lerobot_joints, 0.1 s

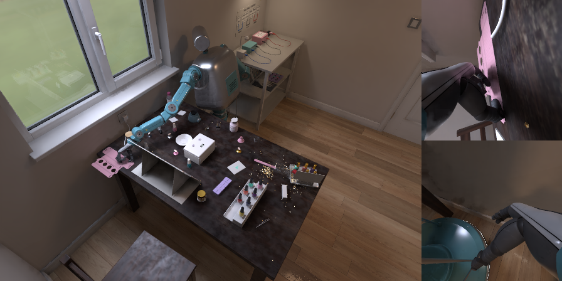R joints -31 25 -10 104 39 -34 18, 167 -195 471, -34 52 -78, 90 -8 -43, 96, tips 15 -12 123, 21 106 124, 4 106 125. L joints -4 65 47 35 36 -33 -32, 182 943 752, -43 52 -74, -77 -63 0, 22, tips 17 -21 106, 16 -73 108, 6 -43 74. Torso joints 165. Base. Camera -856 1593 2058, 36 -61 -71, -86 -51 0
{"right_j1.pos": -30.8, "right_j2.pos": 24.7, "right_j3.pos": -10.3, "right_j4.pos": 103.9, "right_j5.pos": 39.1, "right_j6.pos": -34.2, "right_j7.pos": 18.5, "right_grip.pos": 100, "right_thumb_x.pos": 15.0, "right_thumb_y.pos": -12.0, "right_thumb_z.pos": 123.1, "right_index_x.pos": 21.2, "right_index_y.pos": 105.6, "right_index_z.pos": 124.2, "right_middle_x.pos": 4.1, "right_middle_y.pos": 106.3, "right_middle_z.pos": 125.3, "left_j1.pos": -3.9, "left_j2.pos": 64.6, "left_j3.pos": 47.4, "left_j4.pos": 34.7, "left_j5.pos": 36.0, "left_j6.pos": -32.8, "left_j7.pos": -32.2, "left_grip.pos": 23, "left_thumb_x.pos": 16.7, "left_thumb_y.pos": -21.0, "left_thumb_z.pos": 106.2, "left_index_x.pos": 16.5, "left_index_y.pos": -73.4, "left_index_z.pos": 107.5, "left_middle_x.pos": 6.2, "left_middle_y.pos": -43.5, "left_middle_z.pos": 74.1, "t1.pos": 165.2, "forward.pos": 0.0, "left.pos": 0.0, "turn_left.pos": 0.0}

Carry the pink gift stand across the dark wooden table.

{"right_j1.pos": -30.8, "right_j2.pos": 24.5, "right_j3.pos": -10.2, "right_j4.pos": 104.1, "right_j5.pos": 38.8, "right_j6.pos": -34.5, "right_j7.pos": 18.6, "right_grip.pos": 100, "right_thumb_x.pos": 15.0, "right_thumb_y.pos": -12.0, "right_thumb_z.pos": 123.1, "right_index_x.pos": 21.2, "right_index_y.pos": 105.6, "right_index_z.pos": 124.3, "right_middle_x.pos": 4.0, "right_middle_y.pos": 106.3, "right_middle_z.pos": 125.3, "left_j1.pos": -2.2, "left_j2.pos": 64.6, "left_j3.pos": 45.9, "left_j4.pos": 33.0, "left_j5.pos": 36.1, "left_j6.pos": -32.1, "left_j7.pos": -32.5, "left_grip.pos": 24, "left_thumb_x.pos": 20.6, "left_thumb_y.pos": -21.9, "left_thumb_z.pos": 106.3, "left_index_x.pos": 16.5, "left_index_y.pos": -75.3, "left_index_z.pos": 108.6, "left_middle_x.pos": 6.2, "left_middle_y.pos": -43.5, "left_middle_z.pos": 74.2, "t1.pos": 165.0, "forward.pos": 0.0, "left.pos": 0.0, "turn_left.pos": 0.0}
